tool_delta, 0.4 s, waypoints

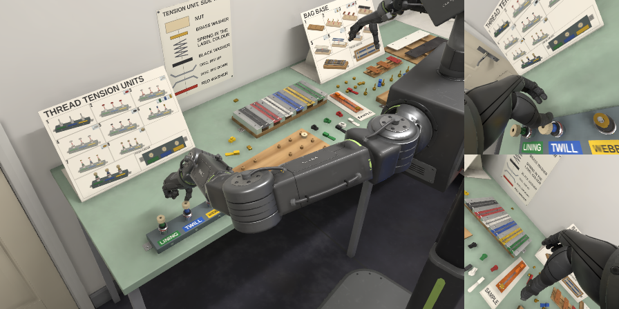R 419 642 1304, 0 100 0, -72 0 69, 81, tips 13 -10 103, 18 89 104, 3 90 105, -11 90 102, -24 88 86. L -181 848 805, 0 100 0, 86 0 -50, 26, tips 14 -22 104, 20 -61 106, 6 -61 105, -9 -34 55, -18 -32 50. Base. Camera 933, -3 65 76, 100 4 0

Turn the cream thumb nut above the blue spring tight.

R499499500500500500500 L473503500500500501507t498506501i500501500m500500500r500500499l500500500 B500500500
